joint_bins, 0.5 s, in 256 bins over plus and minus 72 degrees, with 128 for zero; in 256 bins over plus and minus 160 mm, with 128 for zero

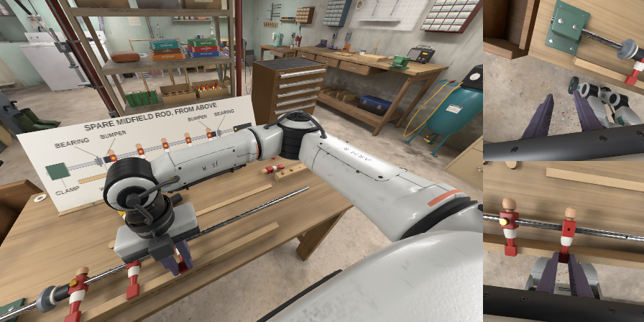R joints 84 7 -89 102 -88 91 96, 312 41 915, -14 -1 -99, -1 -100 1, 21. L joints 104 104 -97 130 -82 102 55, 239 418 965, -12 -5 -99, 47 -88 -1, 42. Torso joints 374. Base. Head -25 42. Camera 145 -35 1350, 68 -31 -67, -42 -91 0

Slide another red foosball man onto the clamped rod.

128 128 128 129 128 128 129 83 128 128 128 128 128 128 128 83 128 128 128 128 128 128
